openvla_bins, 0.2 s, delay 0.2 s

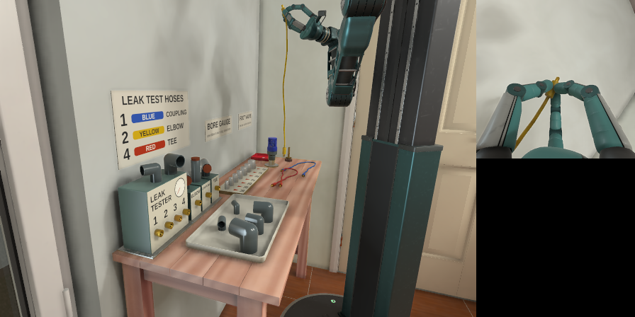R 192 -579 1077, -83 -56 -3, 39 -60 70, 8, tips 0 -14 151, 6 3 147, -14 8 151. Base. Camera 1211, 1 -97 -24

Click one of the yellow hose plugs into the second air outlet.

128 128 128 128 128 128 1 128 128 128 128 128 128 128 128 128 128 128 128
